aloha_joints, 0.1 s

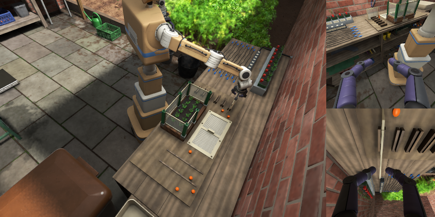R joints 75 51 -105 18 -49 45 -45, 479 -595 167, 43 25 -87, -49 87 0, 22, tips 0 -19 146, 0 19 146. L joints 77 66 -100 72 -55 60 105, 370 339 239, 1 -86 -51, -100 -1 0, 38, tips 0 28 146, 0 -27 146. Torso joints 648. Base. Camera -433 -1108 1073, 29 54 -79, 90 -43 4
[1.352, 1.143, -1.748, 1.252, -0.952, 1.045, 1.836, 0.30, 0.000, 0.028, 0.146, 0.000, -0.027, 0.146, 1.311, 0.886, -1.826, 0.321, -0.858, 0.785, -0.779, 0.17, 0.000, -0.019, 0.146, 0.000, 0.019, 0.146, 0.648, 0.000, 0.000, 0.000]

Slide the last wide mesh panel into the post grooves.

[1.352, 1.143, -1.747, 1.253, -0.952, 1.045, 1.836, 0.31, 0.000, 0.028, 0.146, 0.000, -0.028, 0.147, 1.245, 0.867, -1.839, 0.301, -0.747, 0.815, -0.715, 0.10, 0.000, -0.014, 0.146, 0.000, 0.014, 0.146, 0.648, 0.000, 0.000, -0.001]
